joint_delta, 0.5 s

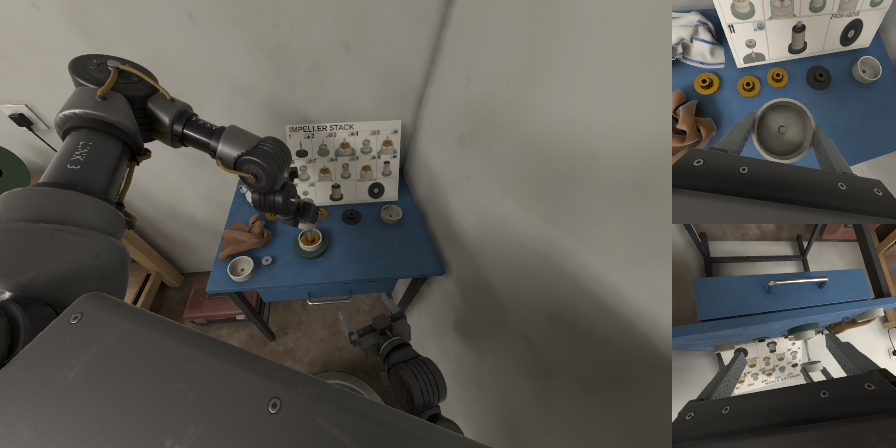R joints -24 -1 -32 130 -5 -49 -13, 346 19 870, 67 57 -47, -65 76 0, 110. L joints 102 37 -120 127 -62 -38 -8, 526 245 954, 54 -2 -84, -4 -100 0, 76. Torso joints 764. Base. Head 18 50. Camera 123 24 1456, 61 20 -77, 31 -95 0

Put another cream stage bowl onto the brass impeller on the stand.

L480500498491511484487495 B500500500
